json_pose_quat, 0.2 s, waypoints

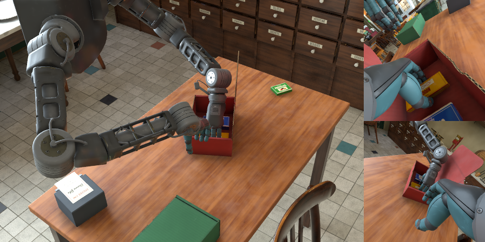R 434 -229 954, 1 0 -100, 24 97 0, 52, tips 15 14 124, 21 81 125, 4 80 125, -13 81 121. L 471 -40 817, 0 0 -100, -1 100 0, 39, tips 16 -16 124, 21 -70 125, 4 -71 125, -13 -70 122. Base. Camera 597 -1230 1914, -15 75 -65, 99 16 -5
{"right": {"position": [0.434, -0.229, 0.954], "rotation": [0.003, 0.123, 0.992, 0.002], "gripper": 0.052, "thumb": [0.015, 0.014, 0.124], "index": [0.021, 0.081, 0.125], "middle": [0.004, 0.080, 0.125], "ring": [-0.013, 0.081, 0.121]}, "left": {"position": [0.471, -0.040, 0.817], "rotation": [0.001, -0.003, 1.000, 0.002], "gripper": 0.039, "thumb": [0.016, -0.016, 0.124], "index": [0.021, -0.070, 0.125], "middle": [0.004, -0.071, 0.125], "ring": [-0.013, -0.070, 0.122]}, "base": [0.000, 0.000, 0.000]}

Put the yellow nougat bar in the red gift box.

{"right": {"position": [0.434, -0.228, 0.954]}, "left": {"position": [0.470, -0.038, 0.814], "rotation": [0.001, -0.003, 1.000, 0.003], "gripper": 0.024, "thumb": [0.015, -0.024, 0.124], "index": [0.021, -0.067, 0.125], "middle": [0.004, -0.069, 0.125], "ring": [-0.013, -0.069, 0.122]}}
